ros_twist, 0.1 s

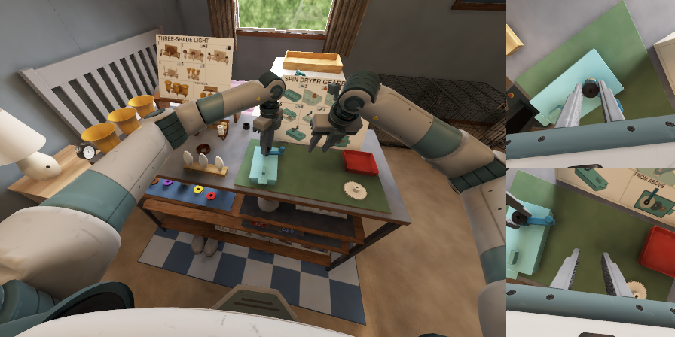R 630 -166 145, 33 5 -94, 13 -99 0, 42. L 675 23 77, 0 0 -100, 87 -50 0, 31. Base. Camera 134 9 562, 66 9 -75, 13 -99 0

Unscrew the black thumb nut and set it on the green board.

right_twist: {linear: {x: 0.000, y: 0.000, z: 0.000}, angular: {x: 0.00, y: 0.00, z: 0.00}}
right_gripper: {position: 0.042}
left_twist: {linear: {x: 0.000, y: 0.000, z: 0.000}, angular: {x: 0.01, y: 0.00, z: 1.93}}
left_gripper: {position: 0.000}
cmd_vel: {linear: {x: 0.000, y: 0.000}, angular: {z: 0.00}}
